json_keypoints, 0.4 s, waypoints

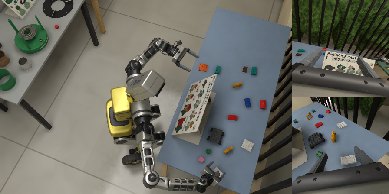R 452 -502 100, 69 44 -57, 54 -84 0, 84. L 417 112 368, 73 -66 -16, -65 -75 10, 110. Base. Camera 33 -772 1914, 3 42 -91, 98 -17 -4
{"right": {"points": [369.1, -555.0, 167.5, 424.4, -458.0, 99.5, 480.5, -545.6, 99.7]}, "left": {"points": [328.9, 191.3, 386.6, 374.4, 63.2, 374.3, 459.4, 160.6, 361.0]}, "base": [0.0, 0.0, 0.000]}

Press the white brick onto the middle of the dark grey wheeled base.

{"right": {"points": [369.9, -567.7, 132.4, 425.3, -471.2, 63.6, 481.0, -559.1, 64.0]}, "left": {"points": [328.9, 191.4, 386.6, 374.5, 63.3, 374.3, 459.5, 160.8, 361.0]}, "base": [-0.2, 0.0, 0.000]}
